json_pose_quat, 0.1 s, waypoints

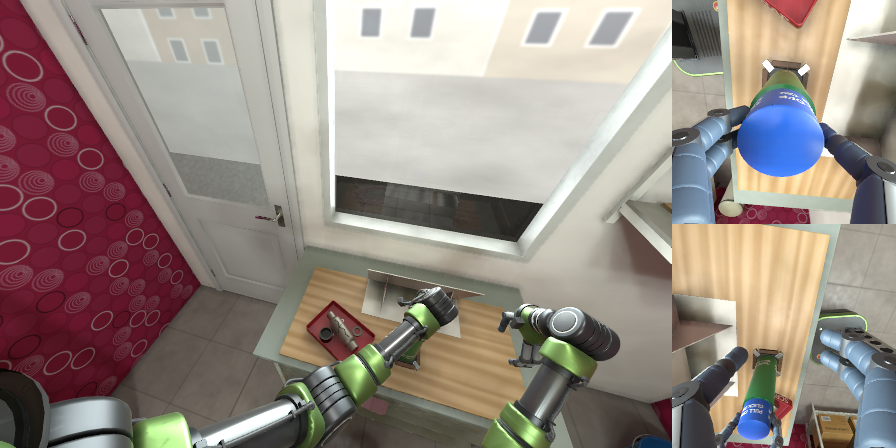R 437 -456 325, 0 0 -100, -100 -2 0, 71, tips 0 -45 146, 12 43 146, -12 44 147. L 519 -235 240, -2 1 -100, 98 -18 -2, 59, tips 0 37 144, 12 -39 146, -12 -39 146. Base. Camera 118 3 1020, 75 6 -66, 8 -100 0
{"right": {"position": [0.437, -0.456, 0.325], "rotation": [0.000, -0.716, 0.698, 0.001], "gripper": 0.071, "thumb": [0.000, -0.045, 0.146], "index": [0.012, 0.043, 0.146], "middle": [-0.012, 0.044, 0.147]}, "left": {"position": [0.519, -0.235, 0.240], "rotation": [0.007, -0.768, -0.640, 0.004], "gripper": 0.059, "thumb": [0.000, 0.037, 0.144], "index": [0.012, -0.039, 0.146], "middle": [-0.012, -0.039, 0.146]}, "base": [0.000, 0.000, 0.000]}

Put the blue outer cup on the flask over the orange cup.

{"right": {"position": [0.436, -0.456, 0.326], "rotation": [-0.001, -0.717, 0.697, 0.001], "thumb": [0.000, -0.044, 0.146]}, "left": {"position": [0.519, -0.236, 0.241], "rotation": [0.007, -0.770, -0.638, 0.004], "gripper": 0.044, "thumb": [0.000, 0.036, 0.144], "index": [0.012, -0.039, 0.147], "middle": [-0.012, -0.039, 0.147]}}
